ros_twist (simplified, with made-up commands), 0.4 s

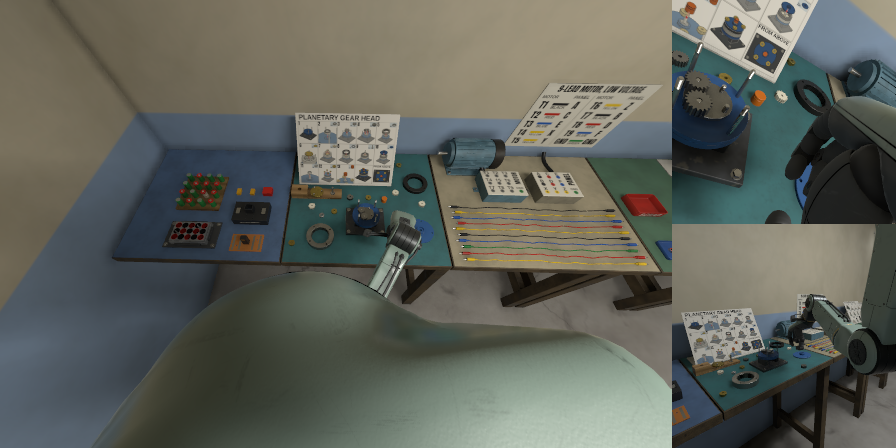R 425 -356 976, 3 -2 -100, 76 -65 3, 20, tips 22 29 129, 23 83 131, 8 53 89, -13 48 80. Base. Camera 94 -23 1772, 48 -17 -86, -33 -94 0

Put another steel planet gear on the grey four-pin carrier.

twist: {linear: {x: 0.000, y: 0.001, z: -0.023}, angular: {x: 0.00, y: 0.00, z: 0.00}}
gripper: {position: 0.020}
thumb: {thumb_x: 0.000, thumb_y: 0.000, thumb_z: 0.000}
index: {index_x: 0.000, index_y: 0.000, index_z: 0.000}
middle: {middle_x: 0.000, middle_y: 0.000, middle_z: 0.000}
ring: {ring_x: 0.000, ring_y: 0.000, ring_z: 0.000}
cmd_vel: {linear: {x: 0.000, y: 0.000}, angular: {z: 0.000}}
